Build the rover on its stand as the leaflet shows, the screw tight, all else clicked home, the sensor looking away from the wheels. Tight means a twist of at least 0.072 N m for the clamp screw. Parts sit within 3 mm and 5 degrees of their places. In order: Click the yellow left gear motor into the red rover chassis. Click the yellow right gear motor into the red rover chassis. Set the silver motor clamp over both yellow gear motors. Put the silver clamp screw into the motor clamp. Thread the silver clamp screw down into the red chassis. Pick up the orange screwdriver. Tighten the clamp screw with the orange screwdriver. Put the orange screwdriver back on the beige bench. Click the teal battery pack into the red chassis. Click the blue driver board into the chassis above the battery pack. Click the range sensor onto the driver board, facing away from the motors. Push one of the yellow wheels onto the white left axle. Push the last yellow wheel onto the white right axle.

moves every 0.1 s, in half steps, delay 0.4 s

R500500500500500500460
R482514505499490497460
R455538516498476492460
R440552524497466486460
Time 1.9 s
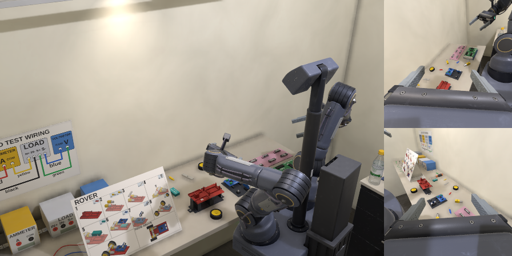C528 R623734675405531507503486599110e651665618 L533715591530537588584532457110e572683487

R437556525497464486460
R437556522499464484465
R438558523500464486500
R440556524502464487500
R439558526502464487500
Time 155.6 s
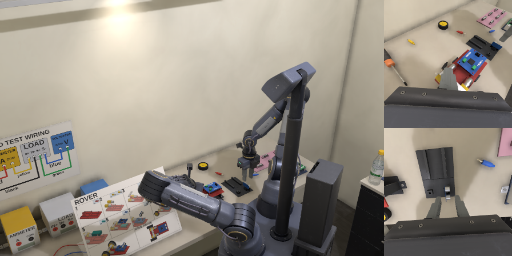C528 R566795655500600499583501556032e612674645 L500787627520564574596501473000e464706522

R499520499
R501506499
R501500499
hold
R500498500500500500468
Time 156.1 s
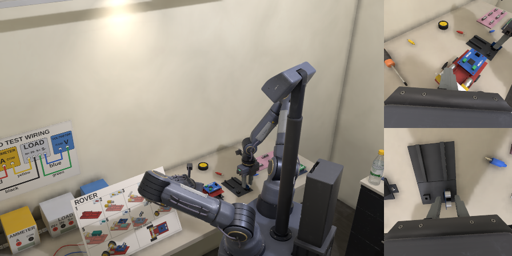C528 R566807655500600500583500556032e608683658 L500787627520564574596501473000e464706522

hold
hold
hold
hold
hold
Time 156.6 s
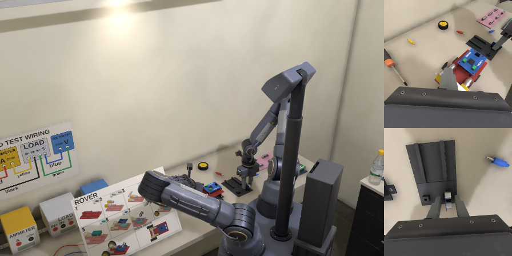C528 R566807655500600500583500556032e608683658 L500787627520564574596501473000e464706522

R499498499
R499482499
R496464496
R480444489
R462444482
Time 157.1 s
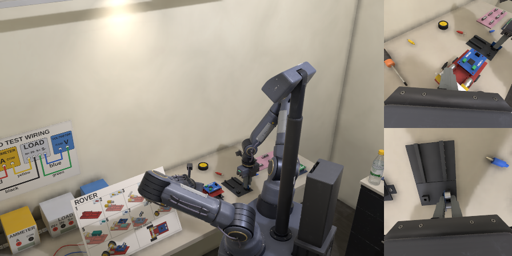C528 R566807655500600500583500556012e608683658 L500787627520564574596501473000e464706522

R435448472
R415456463e472506514
R405458456
R405458456
R407458457
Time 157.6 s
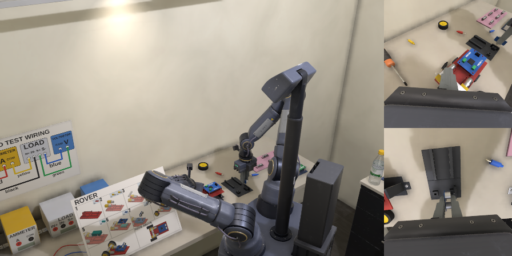C528 R560796652501600500583499556012e609677650 L500787626520564574596501473000e464706522

R411464459
R428482467
R455502480
R479508490500498503500
hold
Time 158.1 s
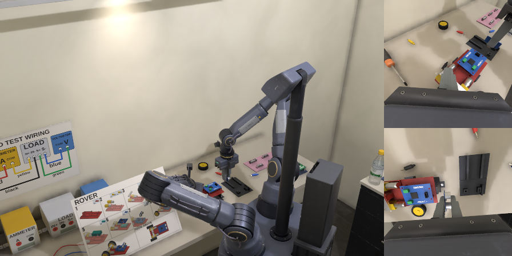C528 R533784640501600500583499556012e594680656 L500787627520564574596501473000e464706522

hold
hold
hold
R500500500
R500504500
